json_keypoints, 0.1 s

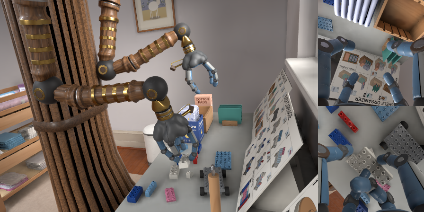R 487 -120 90, 15 20 -97, 22 -96 -16, 19, tips 0 -65 179, 32 1 182, 0 -26 113, -15 1 180. L 497 290 257, 31 4 -95, -87 41 -26, 100, tips 0 60 179, 60 0 179, 0 -60 179, -60 0 179. Camera 752 -835 526, -40 87 -29, 92 38 -13
{"right": {"points": [469.0, -143.8, 206.2, 482.9, -101.4, 93.2, 491.6, -139.0, 86.9], "thumb": [0.0, -64.6, 178.8], "index": [31.5, 0.7, 182.0], "middle": [0.0, -25.9, 113.4], "ring": [-15.0, 0.6, 180.2]}, "left": {"points": [460.7, 284.6, 371.4, 445.2, 314.3, 241.5, 549.7, 264.7, 273.1], "thumb": [0.0, 59.8, 178.8], "index": [59.6, 0.0, 178.8], "middle": [0.0, -59.6, 178.9], "ring": [-59.7, 0.0, 178.9]}}

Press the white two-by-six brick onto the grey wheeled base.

{"right": {"points": [521.4, -155.6, 209.4, 529.6, -110.0, 97.0, 538.6, -147.2, 89.4], "thumb": [0.0, -64.8, 178.5], "index": [23.1, 0.7, 178.9], "middle": [0.0, -25.6, 113.7], "ring": [-5.0, 0.7, 175.1]}, "left": {"points": [460.6, 284.7, 371.3, 445.2, 314.4, 241.4, 549.7, 264.8, 273.0], "thumb": [0.0, 59.3, 179.0], "index": [60.0, 0.0, 179.2], "middle": [0.0, -60.1, 179.1], "ring": [-60.1, 0.0, 179.2]}}
